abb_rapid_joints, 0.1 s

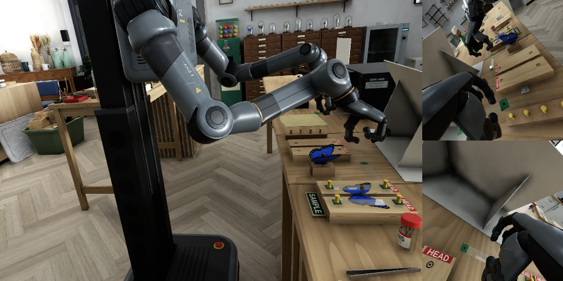R joints 24 16 -33 90 -2 -76 51, 627 -116 80, 1 0 -100, 98 -18 1, 17, tips 17 23 108, 26 68 109, 6 44 74, -13 40 66. L joints 24 29 -18 95 61 -79 -42, 580 153 93, 1 0 -100, -34 94 0, 7, tips 17 -29 108, 25 -61 110, 6 -44 68, -13 -41 61. Torso joints 664. Base. Camera 323 -887 395, -16 92 -35, 99 13 -8
T_ROB_R: MoveAbsJ [24.2,15.9,-33.3,90.2,-1.9,-76.1,51.1], vmax, fine, tool0;
T_ROB_R: g_MoveTo 16.5;
T_ROB_R: Set_thumb [17.4,23.1,107.6];
T_ROB_R: Set_index [25.9,68.4,108.7];
T_ROB_R: Set_middle [5.6,43.8,73.8];
T_ROB_R: Set_ring [-13.1,40.4,65.7];
T_ROB_L: MoveAbsJ [24.2,28.9,-18.3,95.0,60.8,-79.2,-42.1], vmax, fine, tool0;
T_ROB_L: g_MoveTo 7.1;
T_ROB_L: Set_thumb [16.8,-28.8,107.6];
T_ROB_L: Set_index [25.2,-60.7,109.5];
T_ROB_L: Set_middle [5.6,-44.1,68.4];
T_ROB_L: Set_ring [-13.3,-41.2,60.8];
Set_torso [663.7];
Set_base [0.0,0.0,0.0];

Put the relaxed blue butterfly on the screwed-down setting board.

T_ROB_R: MoveAbsJ [20.8,18.5,-32.0,99.2,-1.0,-81.2,49.4], vmax, fine, tool0;
T_ROB_R: g_MoveTo 16.7;
T_ROB_R: Set_thumb [17.2,23.0,107.6];
T_ROB_R: Set_index [26.0,69.7,108.7];
T_ROB_R: Set_middle [5.6,43.8,74.5];
T_ROB_R: Set_ring [-13.2,40.3,66.4];
T_ROB_L: MoveAbsJ [24.2,28.9,-18.3,94.8,60.8,-79.1,-42.2], vmax, fine, tool0;
T_ROB_L: g_MoveTo 3.5;
T_ROB_L: Set_thumb [17.2,-30.9,106.4];
T_ROB_L: Set_index [25.1,-58.2,108.3];
